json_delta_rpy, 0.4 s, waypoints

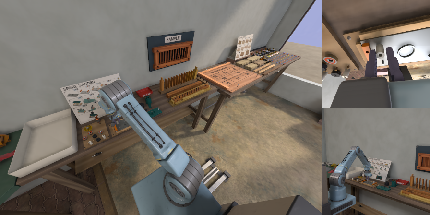R 633 163 31, 0 0 -100, 1 -100 0, 19. Base. Camera 10 141 688, 61 -38 -70, -53 -85 0

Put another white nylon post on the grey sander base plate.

{"arm": {"position": {"x": 0.2, "y": 1.7, "z": 9.3}, "rotation": {"roll": 0.1, "pitch": 0.1, "yaw": 0.0}, "grip": 0.34}, "base": {"forward": 0.0, "left": 0.3, "turn_left": 0.0}}
